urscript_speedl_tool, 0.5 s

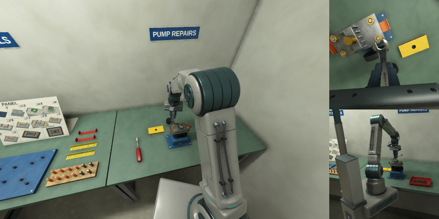R 57 542 511, 1 100 0, -99 1 11, 13. Base. Head 11 43. Camera 725, 0 68 73, 100 0 0

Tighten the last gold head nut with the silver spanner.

speedl(in_tool([0.046, 0.089, -0.005, 0.00, -0.01, -1.62]), a=5)
rq_move(255)
set_base([0.000, 0.000, 0.004])
set_head([0.00, 0.00])
